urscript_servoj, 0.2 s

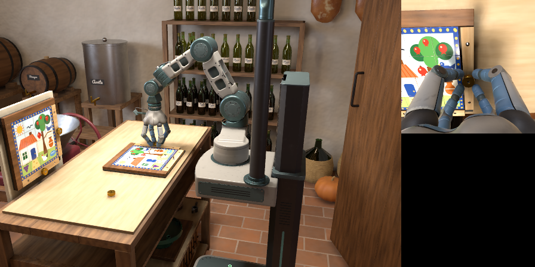R joints 85 -82 23 111 0 46 133, 444 -181 874, 0 0 -100, -72 -70 0, 33, tips 0 -26 158, 26 0 158, 0 26 157, -25 0 157. Torso joints 570. Base. Camera -165 1301 1510, 24 -90 -35, -97 -26 0
servoj([1.4750, -1.4306, 0.4053, 1.9320, -0.0006, 0.8029, 2.3289])
rq_move(203)
set_thumb([0.000, -0.026, 0.158])
set_index([0.026, 0.000, 0.158])
set_middle([0.000, 0.026, 0.157])
set_ring([-0.025, 0.000, 0.157])
set_torso([0.570])
set_base([0.000, 0.000, 0.0000])

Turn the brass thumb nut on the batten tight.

servoj([1.5202, -1.4770, 0.4298, 1.8987, -0.0018, 0.8116, 1.8513])
rq_move(192)
set_thumb([0.000, -0.029, 0.158])
set_index([0.029, 0.000, 0.158])
set_middle([0.000, 0.029, 0.157])
set_ring([-0.029, 0.000, 0.157])
set_torso([0.571])
set_base([0.000, 0.000, 0.0004])
